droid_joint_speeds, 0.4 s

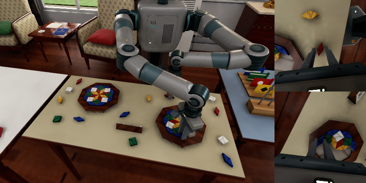R joints 87 -2 -95 55 -90 85 -48, 710 72 42, 0 0 -100, -96 -27 0, 23. L joints 87 24 -100 129 -99 83 17, 419 55 24, 0 0 -100, -100 -2 0, 40. Torso joints 641. Base. Camera 1112 -145 695, -73 0 -68, -1 100 1

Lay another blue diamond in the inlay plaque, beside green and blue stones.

[0.00, 0.00, 0.00, 0.00, 0.00, 0.00, 0.00, 0.70, 0.00, 0.00, 0.00, 0.00, 0.00, 0.00, 0.02, 1.00, 0.000, 0.000, 0.000, 0.000]
